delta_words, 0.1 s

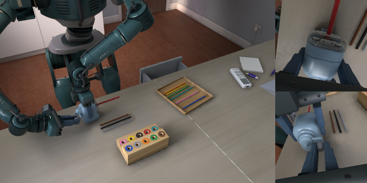R -251 712 654, 76 42 50, 54 1 -84, 14. L -216 713 710, 1 100 0, 55 -1 -84, 61. Base. Camera 762, 0 65 76, 100 0 0

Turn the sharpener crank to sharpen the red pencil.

R left 8 down 22 away 12 tipaway 0 close 2 L right 1 down 4 tipaway 0 close 17 B500500500
